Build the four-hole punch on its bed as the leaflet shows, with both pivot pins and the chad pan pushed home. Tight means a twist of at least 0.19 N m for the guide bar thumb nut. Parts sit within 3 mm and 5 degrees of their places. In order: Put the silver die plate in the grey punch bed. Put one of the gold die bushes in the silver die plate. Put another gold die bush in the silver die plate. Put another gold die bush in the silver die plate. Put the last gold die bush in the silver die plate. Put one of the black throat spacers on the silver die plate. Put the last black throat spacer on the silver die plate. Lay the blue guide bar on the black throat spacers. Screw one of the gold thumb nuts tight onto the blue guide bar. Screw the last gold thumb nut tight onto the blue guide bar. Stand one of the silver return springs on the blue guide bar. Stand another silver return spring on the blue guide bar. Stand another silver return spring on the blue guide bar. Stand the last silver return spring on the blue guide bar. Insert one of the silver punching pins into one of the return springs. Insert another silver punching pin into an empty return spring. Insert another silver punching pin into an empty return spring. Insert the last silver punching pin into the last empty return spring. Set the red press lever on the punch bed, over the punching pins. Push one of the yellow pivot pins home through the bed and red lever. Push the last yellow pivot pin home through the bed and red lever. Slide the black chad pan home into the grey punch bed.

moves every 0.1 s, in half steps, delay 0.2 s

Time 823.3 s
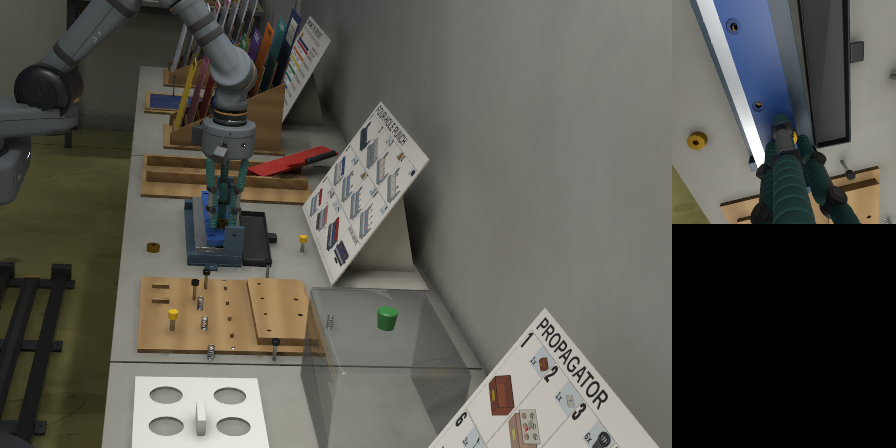C521 R463673688499600500587501549024e419559691

R500500498500608500500
R500500498500608500500
R500500498500606500490
R500500496500606500500
R500500496500608500500
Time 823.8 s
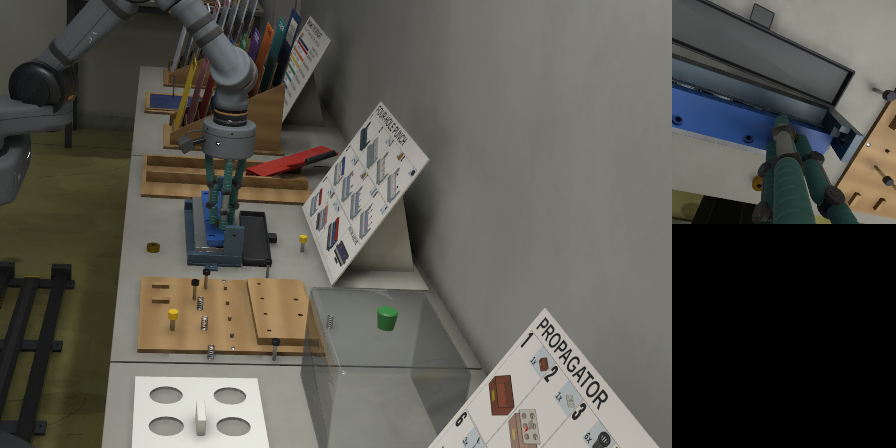C521 R463673689499600500592501460023e419560693

R500500496500608500500
R500500496500606500500
R500500496500606500500
R500498496500608500500e489510507
R498498496500608500500
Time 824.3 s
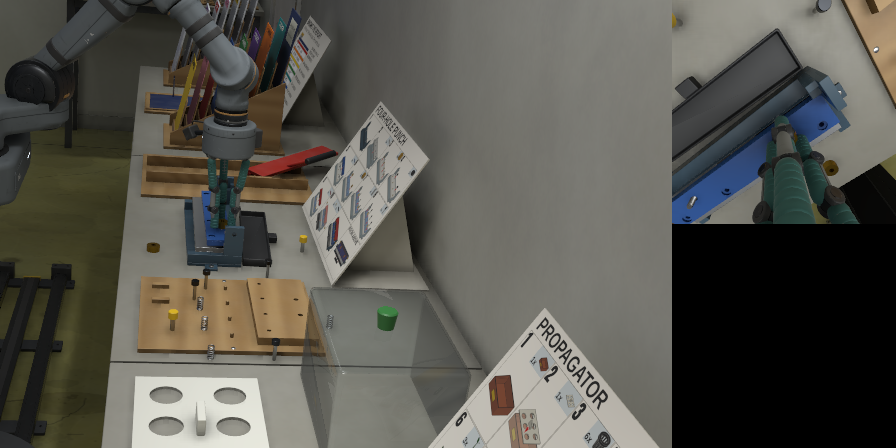C521 R463673689499600500515500401022e418561694

R498498496498606500500
R498498496498608500500
R498498496500606500500
R498498496500606500500
R498498498498608500500
